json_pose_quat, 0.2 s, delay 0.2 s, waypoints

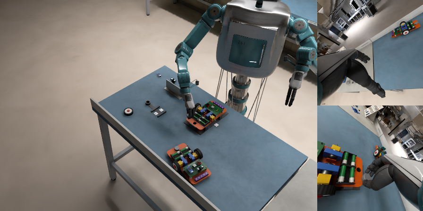R 553 -210 82, 3 1 -100, 83 56 3, 20, tips 15 29 124, 25 64 125, 6 64 125. L 467 280 327, 0 0 -100, -100 0 0, 96, tips 15 12 123, 21 -106 124, 4 -106 125. Base. Camera 1804 127 1389, -66 -28 -69, -39 92 0
{"right": {"position": [0.553, -0.210, 0.082], "rotation": [0.009, 0.467, 0.884, 0.011], "gripper": 0.020, "thumb": [0.015, 0.029, 0.124], "index": [0.025, 0.064, 0.125], "middle": [0.006, 0.064, 0.125]}, "left": {"position": [0.467, 0.280, 0.327], "rotation": [0.000, -0.707, 0.707, 0.000], "gripper": 0.096, "thumb": [0.015, 0.012, 0.123], "index": [0.021, -0.106, 0.124], "middle": [0.004, -0.106, 0.125]}, "base": [0.000, 0.000, 0.000]}

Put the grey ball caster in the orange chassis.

{"right": {"position": [0.562, -0.168, 0.071], "rotation": [0.008, 0.421, 0.907, 0.016], "gripper": 0.006, "thumb": [0.017, 0.046, 0.119], "index": [0.023, 0.055, 0.123], "middle": [0.005, 0.056, 0.121]}, "left": {"position": [0.467, 0.279, 0.327]}}
